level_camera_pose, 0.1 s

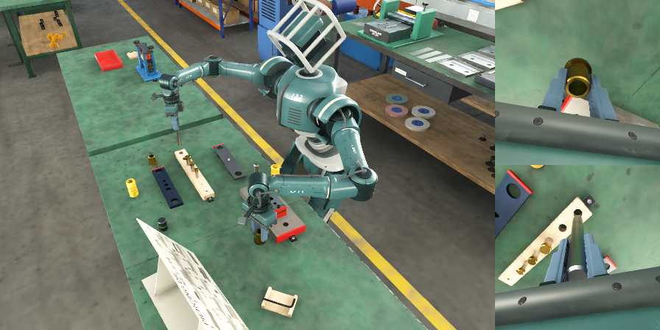R -351 895 1482, 0 100 0, 5 0 100, 20. L 4 946 870, 0 100 0, -67 0 74, 29. Base. Camera 1067, -2 61 80, 100 4 0
R412724620500600500505500600020 L501736468500600500433500574029 B500500500

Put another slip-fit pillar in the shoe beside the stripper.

R412722620500600500505500600000 L501736468500600500433500574001
